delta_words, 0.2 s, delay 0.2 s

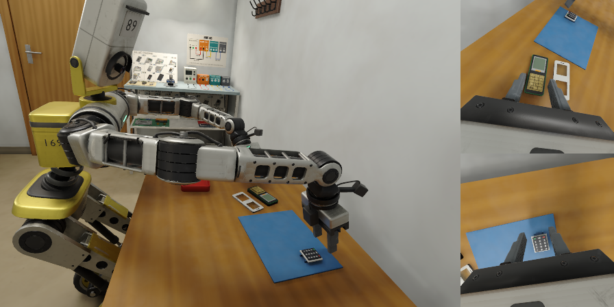R 273 412 496, 29 95 9, 31 -1 -95, 46. L 133 409 800, 44 68 -58, -80 0 -60, 46. Base. Camera 1219, 4 38 92, 100 -9 0

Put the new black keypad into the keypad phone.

R left 3 up 2 near 1 L right 0 B500500500
